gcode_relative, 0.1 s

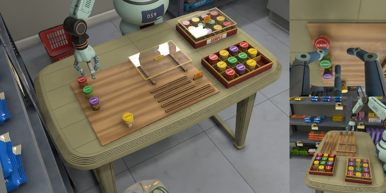R 334 -496 96, 8 4 -100, 50 86 7, 56, tips 0 -37 146, 31 18 146, -31 18 146. Base. Camera 1420 -711 1048, -62 28 -73, 47 88 -6

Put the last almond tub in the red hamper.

G91 G1 X-6.0 Y-12.2 Z-1.0 A0.0 B0.0 C0.0 S56.4
